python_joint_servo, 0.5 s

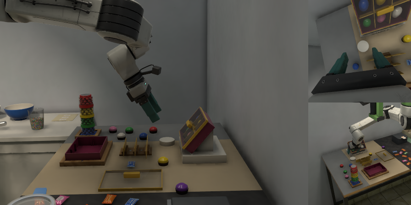R joints 21 81 -107 111 -135 77 106, 758 224 109, 49 5 -87, -8 -99 -10, 74. Torso joints 545. Base. Camera 763 -892 403, -1 97 -22, 100 0 -3
arm.servo_j([0.364, 1.418, -1.875, 1.934, -2.357, 1.352, 1.854])
arm.gripper.move(0.074)
torso.move(0.545)
base.move(0.000, 0.000, 0.000)

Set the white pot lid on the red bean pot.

arm.servo_j([0.318, 1.389, -1.980, 1.815, -2.405, 1.271, 1.745])
